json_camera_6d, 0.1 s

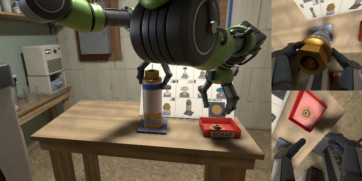R 275 57 626, 5 96 29, 51 22 -83, 59, tips 0 -39 145, 12 38 146, -12 38 146. L 66 -31 722, -14 91 38, 88 30 -38, 71, tips 0 44 145, 12 -45 147, -12 -44 147. Base. Camera 1177, -4 -96 -29
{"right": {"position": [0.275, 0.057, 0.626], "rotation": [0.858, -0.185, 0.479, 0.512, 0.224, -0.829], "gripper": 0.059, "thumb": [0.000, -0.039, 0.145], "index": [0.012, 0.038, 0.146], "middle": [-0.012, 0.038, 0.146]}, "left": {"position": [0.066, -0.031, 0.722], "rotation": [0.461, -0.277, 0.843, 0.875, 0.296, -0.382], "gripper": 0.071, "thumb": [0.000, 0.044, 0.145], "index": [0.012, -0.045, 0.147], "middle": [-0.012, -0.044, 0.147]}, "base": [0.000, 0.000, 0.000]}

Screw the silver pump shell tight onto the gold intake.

{"right": {"position": [0.275, 0.057, 0.626], "rotation": [0.858, -0.186, 0.479, 0.512, 0.224, -0.829], "gripper": 0.060, "thumb": [0.000, -0.039, 0.145], "index": [0.012, 0.037, 0.146], "middle": [-0.012, 0.038, 0.146]}, "left": {"position": [0.065, -0.031, 0.722], "rotation": [0.894, -0.167, 0.416, 0.445, 0.435, -0.783], "gripper": 0.056, "thumb": [0.000, 0.014, 0.139], "index": [0.012, -0.019, 0.143], "middle": [-0.012, -0.020, 0.143]}, "base": [0.000, 0.000, 0.000]}
